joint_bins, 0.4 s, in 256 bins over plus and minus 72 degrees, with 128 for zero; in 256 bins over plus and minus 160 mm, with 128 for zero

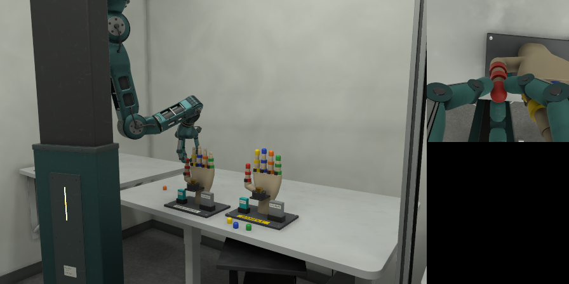R joints 37 4 108 41 -104 109, 379 -140 185, 0 0 -100, -68 -73 0, 17, tips 0 -15 151, 15 8 151, -16 9 151. Torso joints 790. Base. Camera -947 -744 459, 93 34 -14, 34 -94 0

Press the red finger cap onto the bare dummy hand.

128 130 134 130 122 134 27 128 128 128 128 128 128 128 128 128 128 128 128 128
